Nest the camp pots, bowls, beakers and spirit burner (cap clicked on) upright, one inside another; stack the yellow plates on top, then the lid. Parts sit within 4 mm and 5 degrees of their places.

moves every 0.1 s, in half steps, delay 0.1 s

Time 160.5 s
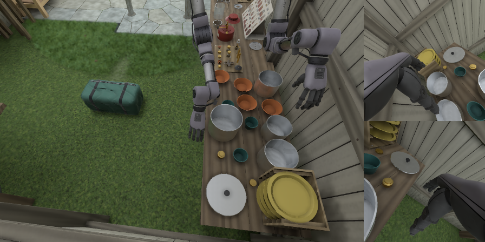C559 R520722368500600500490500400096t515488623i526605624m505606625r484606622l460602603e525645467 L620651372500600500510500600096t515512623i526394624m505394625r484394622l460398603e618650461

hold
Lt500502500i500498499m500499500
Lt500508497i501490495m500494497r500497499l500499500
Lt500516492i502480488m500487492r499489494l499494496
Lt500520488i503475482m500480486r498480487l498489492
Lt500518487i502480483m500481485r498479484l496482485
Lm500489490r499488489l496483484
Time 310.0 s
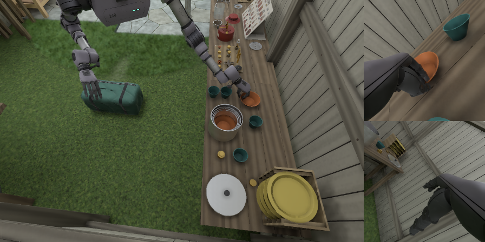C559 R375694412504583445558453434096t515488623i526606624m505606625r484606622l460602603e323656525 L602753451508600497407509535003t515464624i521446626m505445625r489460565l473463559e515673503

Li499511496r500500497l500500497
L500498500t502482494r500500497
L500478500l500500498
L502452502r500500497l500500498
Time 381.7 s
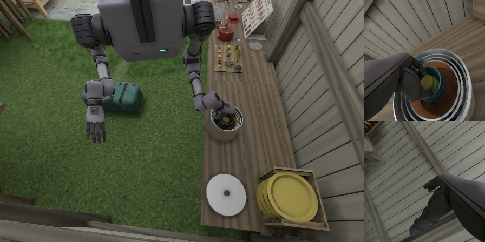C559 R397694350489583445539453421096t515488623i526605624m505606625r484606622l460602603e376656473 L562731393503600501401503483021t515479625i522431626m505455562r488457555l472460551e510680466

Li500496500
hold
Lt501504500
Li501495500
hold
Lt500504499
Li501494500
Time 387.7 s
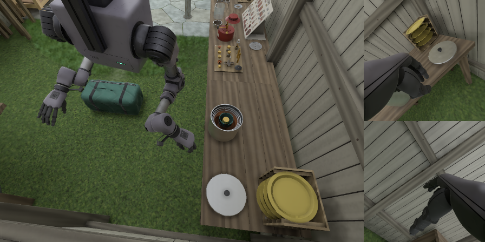C559 R331694376464583457496453412096t515488623i526605624m505606625r484606622l460602603e372656495 L496714335504600499406504533017t515469625i522437625m505438625r489460566l473463560e484681422

hold
hold
hold
hold
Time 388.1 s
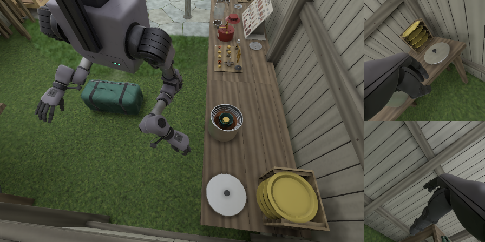C559 R329694378464583458495453412096t515488623i526605624m505606625r484606622l460602603e372656496 L494713334504600499406504535018t515470624i522437625m505437625r489460566l473462560e484681422

hold
hold
L502502500502502500500
L504506499505508497500
L510510498511518494500
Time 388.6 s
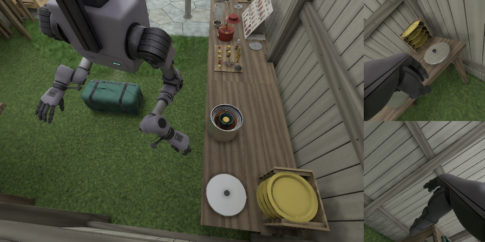C559 R329694378464583458495453412096t515488623i526605624m505606625r484606622l460602603e372656496 L494714334504600501407504537018t515470624i522437625m505437625r489460566l473462560e484681422

L516514497516526490500
L522518495520534488500
L525522495526542486500
L533526493531550483500
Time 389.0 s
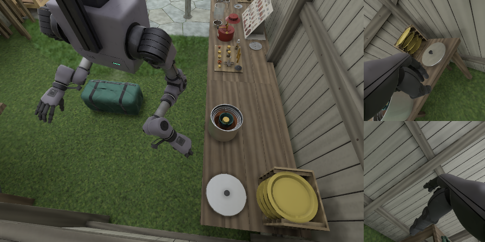C559 R329694378464583458495453412096t515488623i526605624m505606625r484606622l460602603e372656496 L499718333514598513419504559018t515470624i522437625m505437625r489460566l473462560e491680420

L543528493536556478500
L552528493542562475500
L558528494546566474500
L567524490549568471500
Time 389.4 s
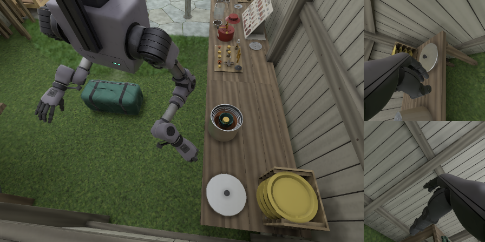C559 R329694378464583458495453412096t515488623i526606624m505606625r484606622l460602603e372656496 L510723332541587529452493587018t515470624i522437625m505437625r489460566l473462560e504677417

L577522488553572468500
L583518484554572468500
L588512481556572466500
L593504476560574463500
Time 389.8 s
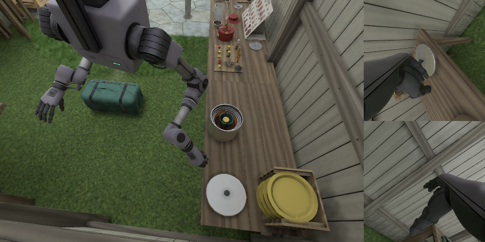C559 R329694378464583458495453412096t515488623i526605624m505606625r484606622l460602603e372656496 L529726329575560529495462592018t515470624i522437625m505437625r489460566l473462560e520671411

L596498471560574463500
L595492467558570465500
L596488463560568463500
L592482460556562464500
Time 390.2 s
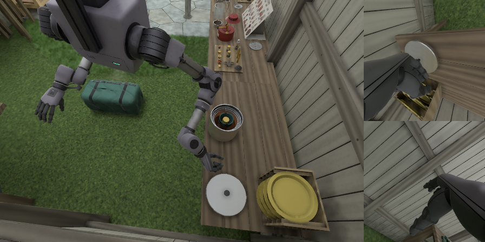C559 R329694378464583458495453412096t515488623i526605624m505606625r484606622l460602603e372656496 L550724321596529503521424562018t515470624i522437625m505437625r489460566l473462560e534661403

L588478455554560466500
L586472451553556468500
L583470449549552471500
L579470448542544477500
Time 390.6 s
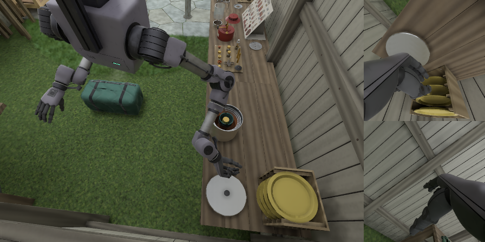C559 R329694378464583458495453412096t515488623i526605624m505606625r484606622l460602603e372656496 L569718310595511470517403519018t515470624i522437625m505437625r489460566l473462560e545650393

L568470453531534483500
L553472460522524489500
L540478469515514495500
L531482475512508497500
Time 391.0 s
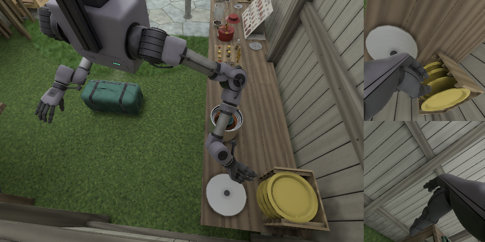C559 R329694378464583458495453412096t515488623i526605624m505606625r484606622l460602603e372656496 L580712301589509454510400499018t515470624i522437625m505437625r489460566l473462560e551638384

L521486481506506499500
L512492489504504499500
L505496495
hold
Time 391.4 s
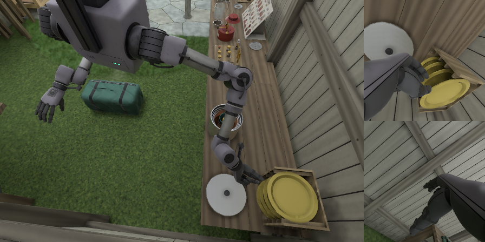C559 R329694378464583458495453412096t515488623i526605624m505606625r484606622l460602603e372656496 L584710298587510452509401495018t515470624i522437625m505437625r489460566l473462560e553634381

hold
L500500500
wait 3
L502500502
hold
hold
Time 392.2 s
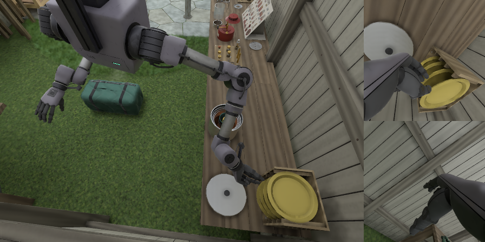C559 R329694378464583458495453412096t515488623i526606624m505606625r484606622l460602603e372656496 L584710298587510452509401495018t515470624i522437625m505437625r489460566l473462560e553633381

hold
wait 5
L513500493
L528500486
L535498482498498502500
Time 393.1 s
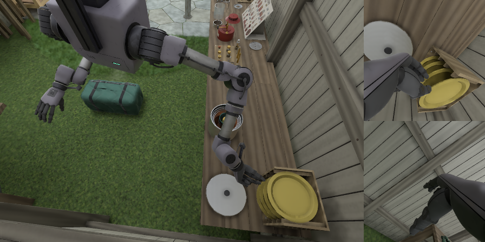C559 R329694378464583458495453412096t515488623i526606624m505606625r484606622l460602603e372656496 L587710296587510452509401495018t515470624i522437625m505437625r489460566l473462560e553634380

L533498483
L529500484500500500500
L524502487
L513502493
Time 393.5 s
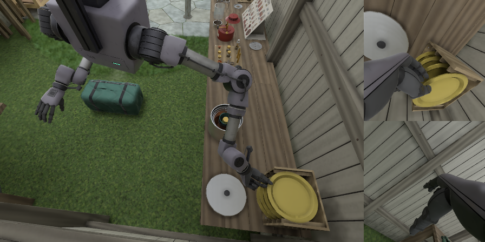C559 R329694378464583458495453412096t515488623i526606624m505606625r484606622l460602603e372656496 L593710293587511453509401495018t515470624i522437625m505437625r489460566l473462560e552636378

L505498497
hold
L500500500t500498500i500502500m500501500
Lt500495500i500505500m500504500
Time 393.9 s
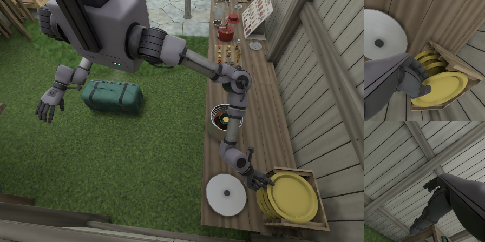C559 R329694378464583458495453412096t515488623i526605624m505606625r484606622l460602603e372656496 L594709293587510453509401495017t515470624i522437625m505437625r489460566l473462560e552636378

Lt500495500m500504500
Lt500495500i499506500m500505500
Lt500495500i499505500m500505500
Lt500495500i499506500m500505500
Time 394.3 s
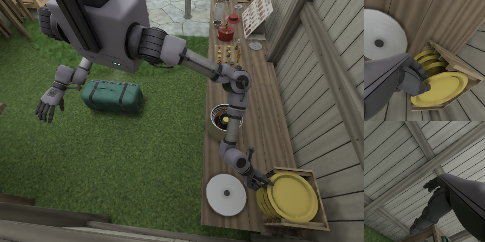C559 R329694378464583458495453412096t515488623i526606624m505606625r484606622l460602603e372656496 L594709293587510453509401495005t515463624i521444626m505443625r489460566l473462560e552636378

Lt500495500i499506500m500505500
Lt500500499m500505500
Lt501487495i499507497m500505497r500500499l500500499
Lt503473488i499513493m500510493r500500497l500500497
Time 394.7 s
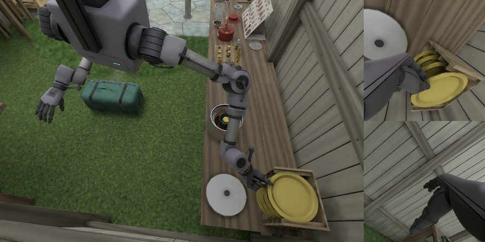C559 R329694378464583458495453412096t515488623i526605624m505606625r484606622l460602603e372656496 L594710293587510453509401495000t515462624i521448626m505448625r489460566l473462560e552636378

Lt505463481i499517491m500514491
Lt505466482r500500497l500500497
L498498500t506467482i498519491m500515491r500500497l500500498
L490492502l500500498
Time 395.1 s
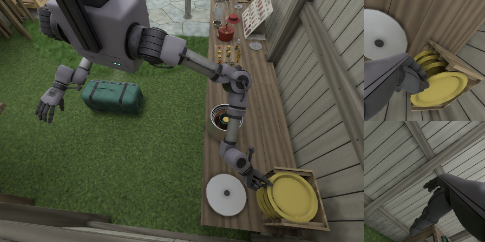C559 R329694378464583458495453412096t515488623i526606624m505606625r484606622l460602603e372656496 L593709293587511453509401495000t514459624i521447625m505447625r489460562l473462556e552636378

L480484502r500500497l500500498
L466482503
L452486504r500499497l500499498
L434492506
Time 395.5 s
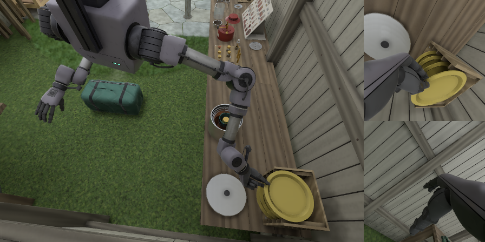C559 R329694378464583458495453412096t515488623i526605624m505606625r484606622l460602603e372656496 L586706293587511452510401495000t514459624i521447625m505447625r489459559l473462554e554630376

L420492507
L412492509r500499498l500499498
L410490511
L408486511
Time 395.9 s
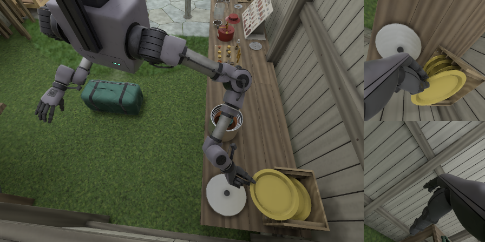C559 R329694378463583458495453412096t515488623i526606624m505606625r484606622l460602603e372656496 L569705295587511453510401495000t514459624i521447625m505447625r488458556l472461551e551639381

L407482514
L419482534499494496500
L435486559501488494500
L455494585501482494500
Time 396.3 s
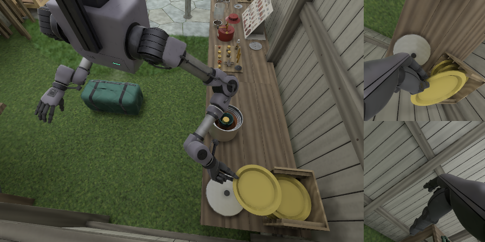C559 R329694378463583458495453412096t515488623i526606624m505606625r484606622l460602603e372656496 L551701303589510456509400495000t514459624i521447625m505447625r488458556l472461551e542654389

L472500600500478492500
L482504606502476489500
L482510608502476491500
L480514607502476491500
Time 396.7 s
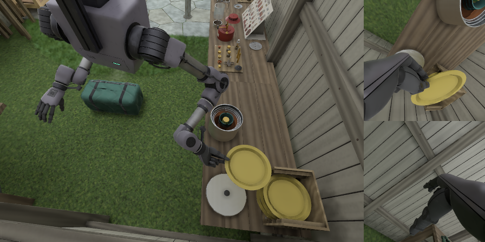C559 R329694378464583458495453412096t515488623i526606624m505606625r484606622l460602603e372656496 L546702325595506471504400495000t514459624i521447625m505447625r488458556l472461551e536660403

L482518606500476490500
L481522604500476490500
L483526602502478491500
L481528604502478491500
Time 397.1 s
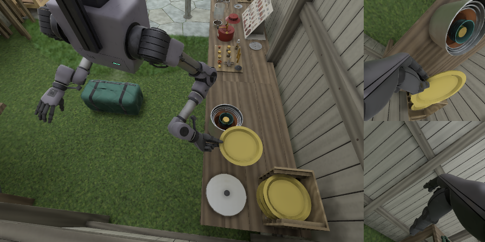C559 R329694378464583458495453412096t515488623i526606624m505606625r484606622l460602603e372656496 L542706348599500487499400494000t514459624i521447625m505447625r488458556l472461551e523665420

L481528604502478491500
L481528602502478491500
L483528602500476492500
L482528600500478492500
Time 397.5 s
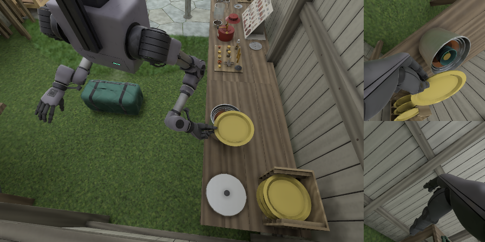C559 R329694378464583458495453412096t515488623i526606624m505606625r484606622l460602603e372656496 L538712370600494503495400493000t514459624i521447625m505447625r488458556l472461551e511665434

L484526596502478491500
L487520574503484493500
L494514546501490496500
L497508525500494498500
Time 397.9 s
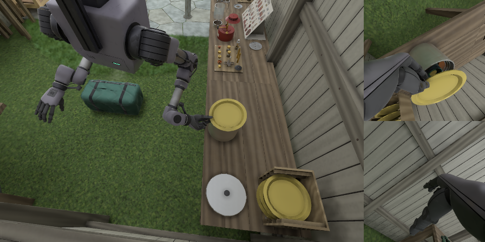C559 R329694378464583458495453412096t515488623i526605624m505606625r484606622l460602603e372656496 L535716387598490515491401491000t514459624i521447625m505447625r488458556l472461551e503663442

L498502511500496500500
hold
L500500500t507468483i498520490r500499500l500499500
hold
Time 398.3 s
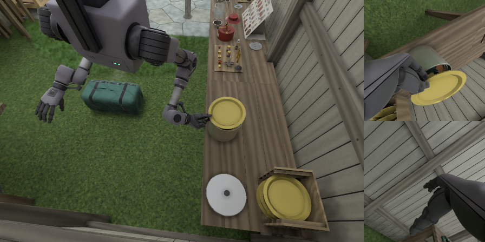C559 R329694378464583458495453412096t515488623i526605624m505606625r484606622l460602603e372656496 L535716388598490517491401491000t515459624i521447625m505447624r488458556l472460551e502663443

hold
L502498500497500505500
L502494498492500510500
L502492498491502514500
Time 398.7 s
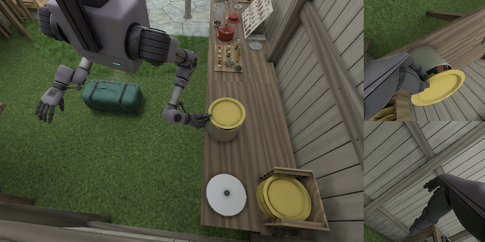C559 R329694378464583458495453412096t515488623i526606624m505606625r484606622l460602603e372656496 L535716388598494517495400493000t515459624i521447625m505447624r488457556l472460551e504661443

L500494498491502516500
L502500500492500512500
L502510500493500508500
L500522500497500505500
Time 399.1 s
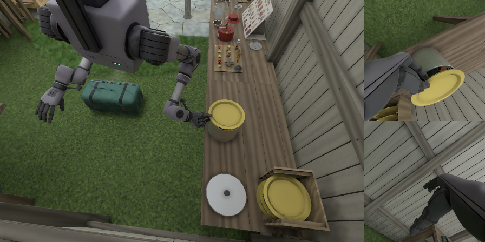C559 R329694378464583458495453412096t515488623i526606624m505606625r484606622l460602603e372656496 L535717388599504516504400499000t515459624i521447625m505447624r488457556l472460551e507657445

L500530500
L500532500
L500528500t504475488i499515493m500511494
L500516500t501491497i500505498m500504498
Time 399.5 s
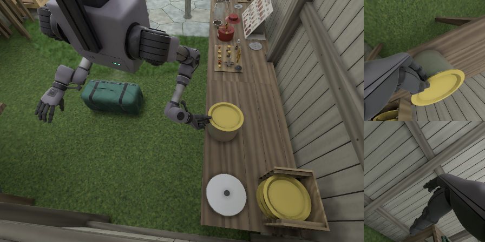C559 R329694378464583458495453412096t515488623i526605624m505606625r484606622l460602603e372656496 L535723388599505516505400499000t515459624i521447625m505447624r488457556l472460551e506660444

L500506500t500501500i500499500m500499500
hold
Li500499500m500499500
L500500500t500500499i500499500m500499500
Lt500502500i500497500m500497500
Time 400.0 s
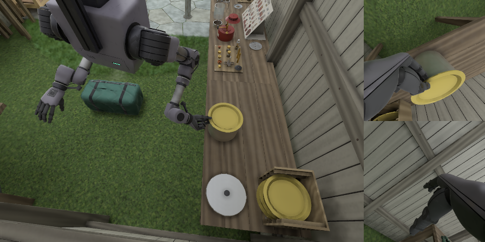C559 R329694378464583458495453412096t515488623i526605624m505606625r484606622l460602603e372656496 L535724388599505516505400499002t515462624i521446626m505445625r488457556l472460551e505660444

Lt500506500i501490500m500493500r500501503l500501502
Lt500507500i501490499r500501505l500501504
Lt500504500i501495500r500501505l500501504
Lt500502500r500501505l500501505
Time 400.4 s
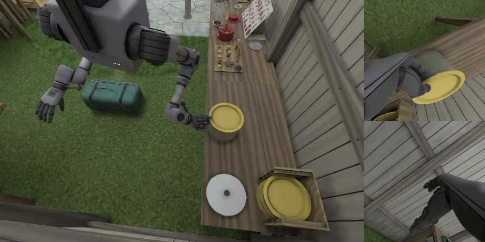C559 R329694378464583458495453412096t515488623i526606624m505606625r484606622l460602603e372656496 L535724388599505516505400499016t515468624i522436625m505439625r488458560l473461555e505660444

Lr500501505l500501504
L498500500i500501500m500499501r500501504l500501503
L491500498l500501502
L481500496
